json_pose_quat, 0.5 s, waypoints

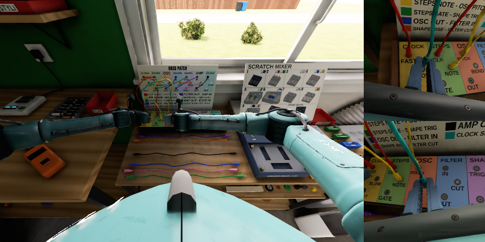R 580 42 107, 76 21 -61, 27 -96 0, 9. L 603 186 100, 77 -20 -60, -26 -97 -1, 9. Base. Head 0 46. Camera 110 0 559, 70 0 -72, 0 -100 0
{"right": {"position": [0.580, 0.042, 0.107], "rotation": [0.058, -0.889, -0.123, -0.436], "gripper": 0.009}, "left": {"position": [0.603, 0.186, 0.100], "rotation": [0.054, 0.888, -0.118, 0.442], "gripper": 0.009}, "base": [0.000, 0.000, 0.000], "head": [-0.001, 0.802]}

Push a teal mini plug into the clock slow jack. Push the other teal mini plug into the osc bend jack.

{"right": {"position": [0.603, 0.047, 0.100], "rotation": [0.062, -0.887, -0.121, -0.441], "gripper": 0.000}, "left": {"gripper": 0.000}, "head": [-0.001, 0.800]}
